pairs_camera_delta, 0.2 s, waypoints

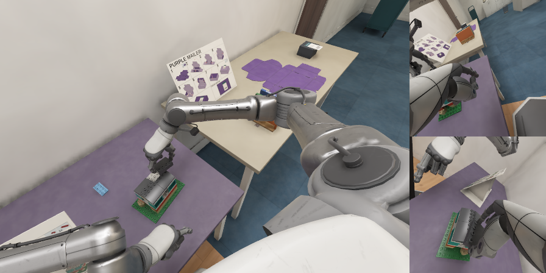R -155 103 713, -1 66 75, -74 50 -45, 39, tips 12 13 134, 17 87 136, 7 49 67, -11 47 60. L -91 336 571, 10 68 73, -46 68 -57, 0, tips 27 -85 102, 31 -119 131, 5 -43 71, -11 -40 63. Base. Camera 778, 0 -66 -75

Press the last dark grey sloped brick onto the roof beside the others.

R: position x=-23 y=-1 z=+12 rotation rx=+0.0 ry=-4.8 rz=-5.7 grip=-15 thumb thumb_x=+0 thumb_y=+17 thumb_z=-2 index index_x=+1 index_y=-17 index_z=-2 middle middle_x=+0 middle_y=+0 middle_z=+0 ring ring_x=+0 ring_y=+0 ring_z=+0 | L: position x=+0 y=+0 z=+0 thumb thumb_x=+0 thumb_y=+0 thumb_z=+0 index index_x=+0 index_y=+0 index_z=+0 middle middle_x=+0 middle_y=+0 middle_z=-1 ring ring_x=+0 ring_y=+0 ring_z=+0 | base forward=+0 left=+0 turn_left=+0.0
